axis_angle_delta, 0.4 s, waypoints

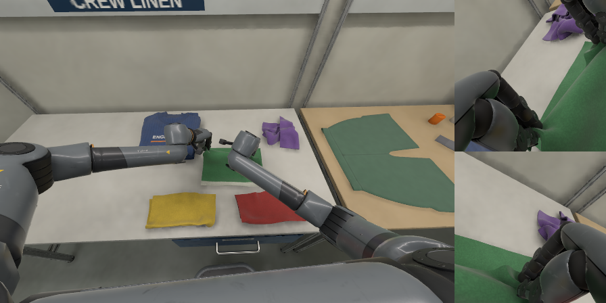R 592 -137 919, 3 -1 -100, 87 -49 3, 0, tips 18 36 123, 24 51 125, 6 53 126, -13 48 121. L 623 47 933, 6 -5 -100, -80 59 -8, 0, tips 12 -40 123, 24 -51 125, 6 -56 127, -13 -48 122. Base. Head -5 52. Camera 125 -6 1536, 61 -5 -79, -9 -100 0

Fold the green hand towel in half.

right position: 2.1 -0.4 -2.2; rotation: -0.29 -0.07 -0.95 0.3; thumb: 0.5 3.9 -2.2; index: -0.2 -2.7 -1.4; middle: 0.0 -1.6 -0.9; ring: 0.0 0.0 0.0
left position: 2.7 -0.3 -2.6; rotation: 0.45 -0.68 0.58 0.2; thumb: 1.2 -3.9 -2.3; index: -0.2 2.6 -1.4; middle: 0.0 1.7 -0.9; ring: 0.0 0.0 -0.1
base: 0.0 0.0 0.0
